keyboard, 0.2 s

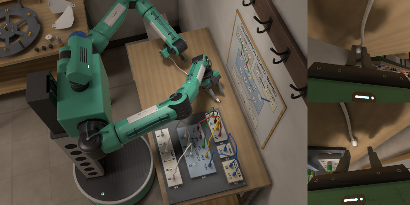R 217 1508 896, 44 75 -50, 75 0 67, 44. L -75 1505 1206, -45 75 49, -74 0 -68, 13. Base. Camera 1542, -7 87 49, 100 9 0

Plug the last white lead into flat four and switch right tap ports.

R> a1 f15 s8 e1 x15 L> r1 x13
